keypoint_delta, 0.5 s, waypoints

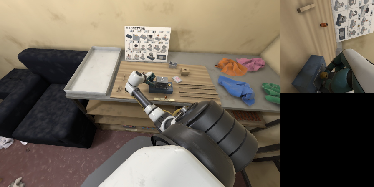R 95 607 547, 66 75 -2, 3 0 100, 0, tips 13 37 124, 16 57 124, 6 44 69, -10 40 60, -21 40 54. Base. Head -41 53. Camera 677, 0 80 60, 100 0 0

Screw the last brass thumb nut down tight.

R503499530480499445494499441t509537480i507468481m500500496r500501496l500500497 B500500500 E500500
